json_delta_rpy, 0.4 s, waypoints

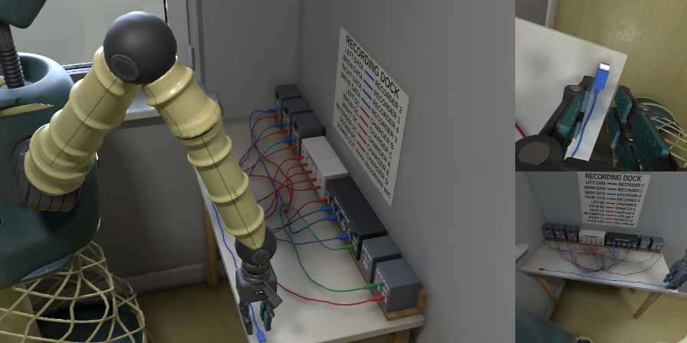R 436 -549 808, 0 0 -100, -99 12 0, 29. Base. Camera 76 -1418 1904, 31 75 -59, 92 -38 0

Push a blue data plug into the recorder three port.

{"arm": {"position": {"x": 0.0, "y": 0.1, "z": -4.6}, "rotation": {"roll": 0.0, "pitch": 0.1, "yaw": 0.2}}}
